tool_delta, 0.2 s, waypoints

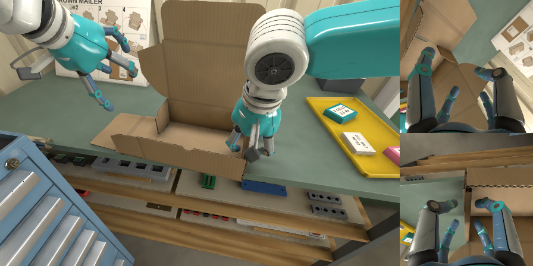R 106 281 284, 7 96 26, -50 -19 85, 45, tips 0 -30 123, 29 0 123, 0 29 123, -29 0 123. L -163 156 356, 22 73 64, -95 1 32, 43, tips 0 28 123, 75 0 122, 0 -28 123, -48 0 123. Base. Head 9 42. Camera 349, 0 67 74, 100 0 0

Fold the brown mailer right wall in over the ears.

R501499509500500500501t500500500i500500500m500500500r500500500 L500500500500500500499t500500500i500500500m500500500r499500500 B500500500
